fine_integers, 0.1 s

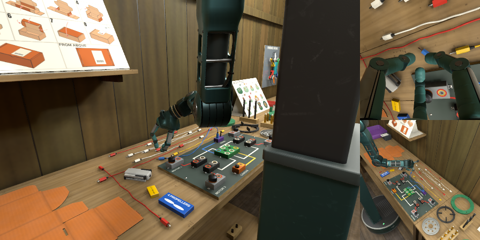R 434 -132 65, 27 19 -94, -77 -55 -33, 20, tips 0 -18 152, 16 9 152, -16 9 152. Base. Camera -155 391 396, 65 -71 -27, -75 -67 -3
43420,-13218,6493,-25224,12951,-2295,1990,0,-1787,15248,1582,914,15225,-1611,930,15213,0,0,0

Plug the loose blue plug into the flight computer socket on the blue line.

41187,-14253,8186,-25220,12953,-2270,1322,0,-1687,15248,1482,814,15225,-1511,930,15213,6,0,0
